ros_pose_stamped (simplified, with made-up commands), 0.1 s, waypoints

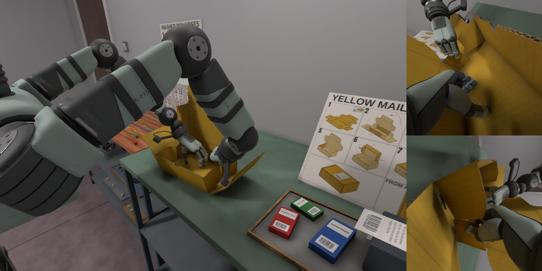R 548 -116 898, 58 8 -81, -9 100 2, 0, tips 17 38 103, 14 46 105, 5 38 53, -8 36 47. L 517 26 865, 4 0 -100, -33 94 -1, 52, tips 13 -7 105, 18 -71 105, 3 -71 105, -10 -72 102. Base. Camera 79 -575 1317, 58 70 -41, 75 -66 -6
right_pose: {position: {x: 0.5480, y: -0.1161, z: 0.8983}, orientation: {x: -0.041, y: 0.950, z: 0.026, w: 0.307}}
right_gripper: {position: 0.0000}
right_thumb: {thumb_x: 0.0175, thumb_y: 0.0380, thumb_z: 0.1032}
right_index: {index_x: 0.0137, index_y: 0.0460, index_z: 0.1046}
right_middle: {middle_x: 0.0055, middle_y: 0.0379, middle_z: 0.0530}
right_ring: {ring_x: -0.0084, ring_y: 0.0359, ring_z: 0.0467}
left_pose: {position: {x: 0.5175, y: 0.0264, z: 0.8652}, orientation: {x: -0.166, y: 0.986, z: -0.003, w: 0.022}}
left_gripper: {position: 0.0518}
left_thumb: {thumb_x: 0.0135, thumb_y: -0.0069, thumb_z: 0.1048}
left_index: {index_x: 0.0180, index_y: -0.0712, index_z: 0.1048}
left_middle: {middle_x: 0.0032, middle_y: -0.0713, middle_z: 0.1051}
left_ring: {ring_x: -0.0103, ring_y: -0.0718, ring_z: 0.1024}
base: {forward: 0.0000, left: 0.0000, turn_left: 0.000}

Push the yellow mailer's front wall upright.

right_pose: {position: {x: 0.5480, y: -0.1178, z: 0.8955}, orientation: {x: -0.036, y: 0.952, z: 0.028, w: 0.304}}
right_thumb: {thumb_x: 0.0206, thumb_y: 0.0751, thumb_z: 0.0754}
right_index: {index_x: 0.0229, index_y: 0.0078, index_z: 0.0747}
right_middle: {middle_x: 0.0054, middle_y: 0.0379, middle_z: 0.0530}
right_ring: {ring_x: -0.0083, ring_y: 0.0350, ring_z: 0.0475}
left_pose: {position: {x: 0.5170, y: 0.0279, z: 0.8498}, orientation: {x: -0.165, y: 0.986, z: -0.014, w: 0.022}}
left_gripper: {position: 0.0368}
left_thumb: {thumb_x: 0.0095, thumb_y: -0.0160, thumb_z: 0.1047}
left_index: {index_x: 0.0180, index_y: -0.0717, index_z: 0.1049}
left_middle: {middle_x: 0.0030, middle_y: -0.0723, middle_z: 0.1052}
left_ring: {ring_x: -0.0103, ring_y: -0.0716, ring_z: 0.1024}
base: {forward: 0.0000, left: -0.0002, turn_left: -0.001}
